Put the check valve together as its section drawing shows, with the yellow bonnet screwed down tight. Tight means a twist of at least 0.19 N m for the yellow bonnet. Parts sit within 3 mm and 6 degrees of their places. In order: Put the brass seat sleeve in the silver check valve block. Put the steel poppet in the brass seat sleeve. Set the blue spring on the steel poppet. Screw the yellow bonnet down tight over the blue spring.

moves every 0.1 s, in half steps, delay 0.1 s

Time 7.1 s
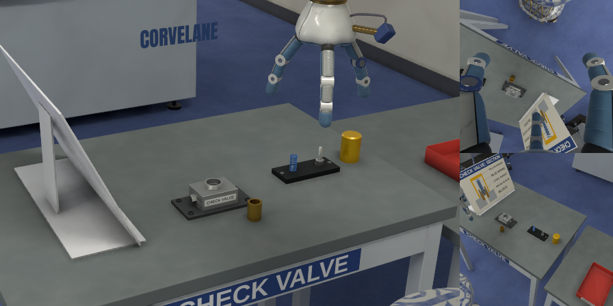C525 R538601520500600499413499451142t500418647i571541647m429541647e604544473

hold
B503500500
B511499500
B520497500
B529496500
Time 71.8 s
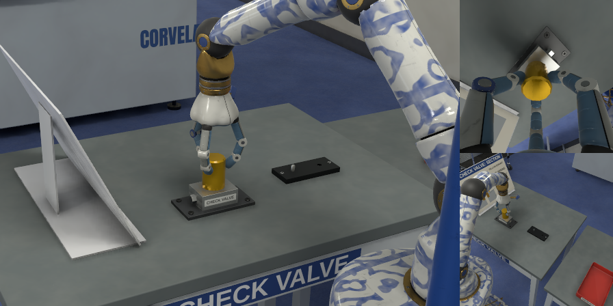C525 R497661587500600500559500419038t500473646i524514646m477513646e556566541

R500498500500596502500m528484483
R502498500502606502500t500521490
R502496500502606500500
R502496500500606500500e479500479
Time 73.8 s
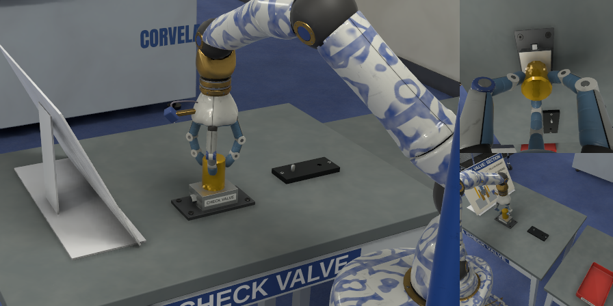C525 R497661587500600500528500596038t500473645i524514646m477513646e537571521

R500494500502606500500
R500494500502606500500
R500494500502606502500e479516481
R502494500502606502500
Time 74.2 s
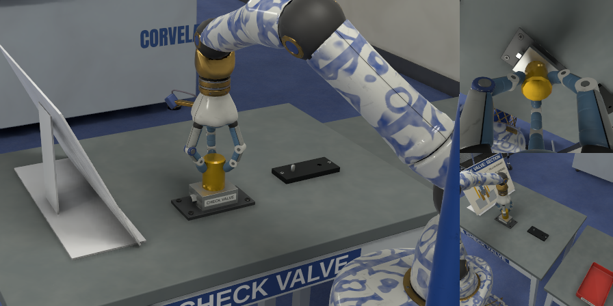C525 R497661587500600500590500544038t500473645i524514646m477513646e532574518

R502494500502606500500
R502494500500606500500
R502494500500606500500
R502494500502606500500e479524483
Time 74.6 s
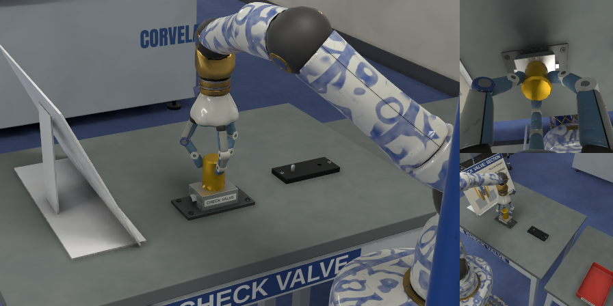C525 R497661587500600499594500465038t500473645i524514646m477513646e528578515

R502494500502592500500
R502494500502570500500
R502494500500552500500i469486483m525481484
R504494500500540502500
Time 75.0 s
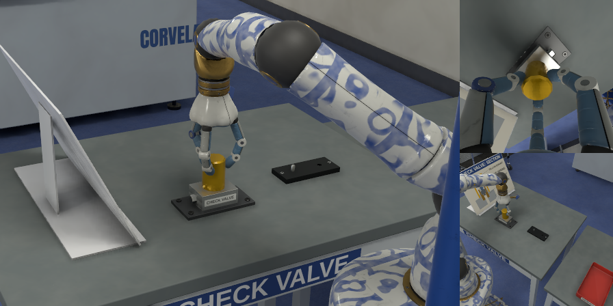C525 R497662587500600500560500420038t500473645i526511646m480516646e525582512

R504494502500528502500i467489482m523479484
hold
hold
R504494500500500500500t500516493i475490488m517482489
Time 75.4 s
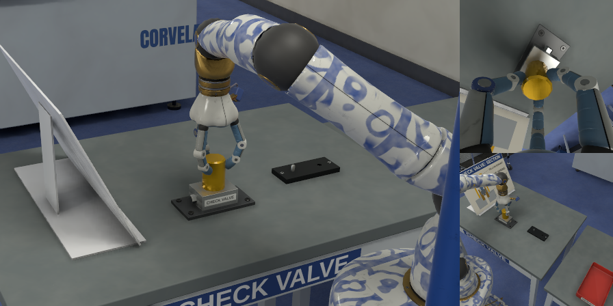C525 R497662587500600500551500414038t500473645i526510646m480516646e525583512

R504494500500498500500t500506498i490497497m506494497
Rt500499500i500501500m500501500
Rt500499500i501501500m499501500
Rt500499500i502501500m499501500
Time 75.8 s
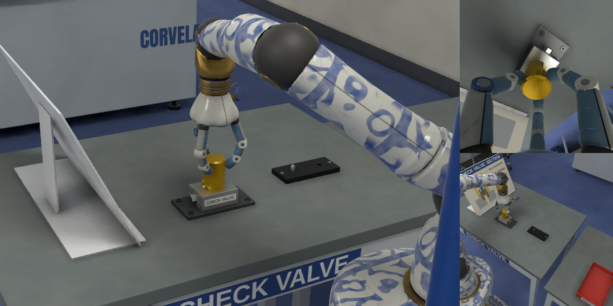C525 R497661587500600500552500414042t500470646i528511646m478517646e525582512

R502496500t500499500i502501500m499501500
R500488500t500495500i505503500m494503500
R500472500500498500500t500490500i506506500m489503500
R500448500500496500500i504506500m491502500
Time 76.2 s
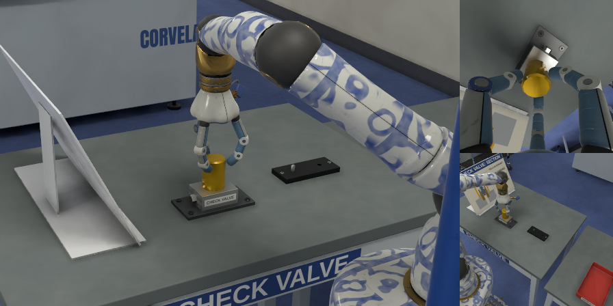C525 R497658587499600500552500414053t500465646i532514646m472520647e526581512

R502428500500494498500t500496500i502505500m494500500e512480499
R502418500500494498500e514480501
R500422498500494500500e516480505
R500440500i500501500
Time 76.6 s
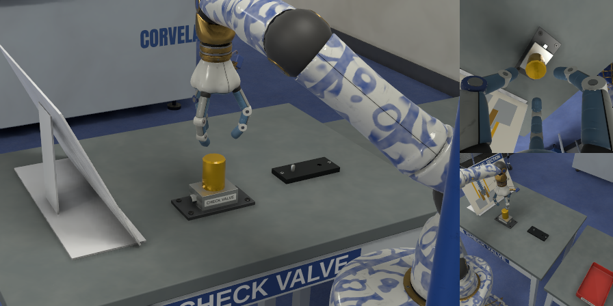C525 R497641587500600501556501417062t500461646i534519647m467520647e529576512

R500464500498498500500
R500484500t500500501
hold
hold
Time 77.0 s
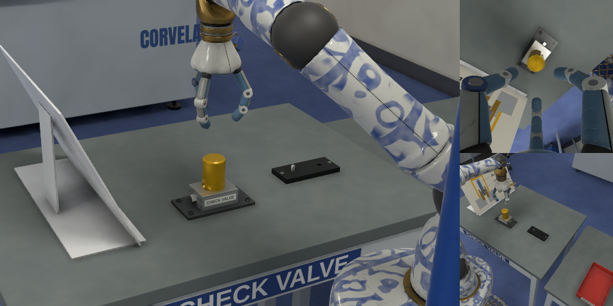C525 R498636587500600500556500417062t500461647i533519647m466520647e531575513

hold
hold
hold
hold
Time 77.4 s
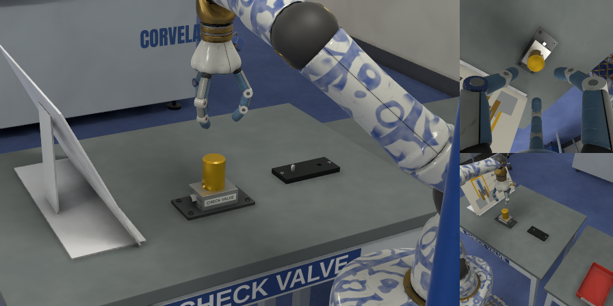C525 R498636587500600500556500417062t500461647i533519647m466520647e531575513

hold
hold
hold
hold
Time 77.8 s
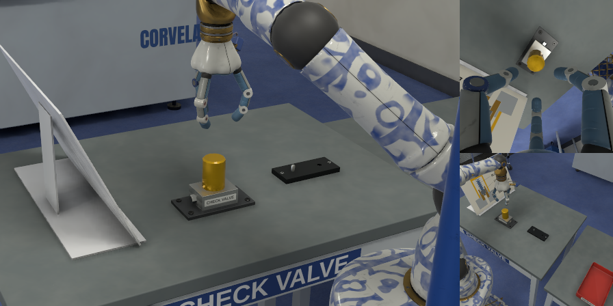C525 R497636587500600500556500417062t500461647i533519647m466520647e531575513

done
